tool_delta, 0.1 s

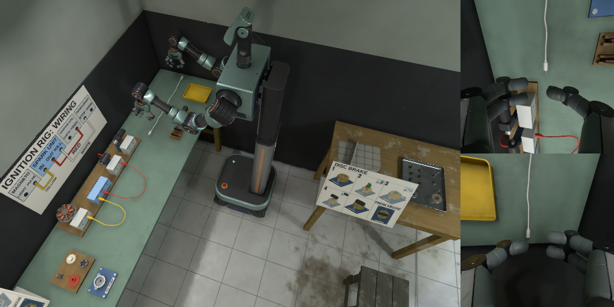R -387 1274 1455, -19 98 6, -96 -20 18, 23, tips 0 -20 130, 12 20 131, -12 20 130. L -524 1277 1030, -19 98 6, 90 20 -39, 24, tips 0 21 130, 12 -20 131, -12 -20 130. Base. Camera 1433, -1 85 52, 100 1 0

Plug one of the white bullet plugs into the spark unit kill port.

R499500500500500500499t500500500i500500500m500501500 L501500500500500500501t500500500i500499500m500499500 B500500500
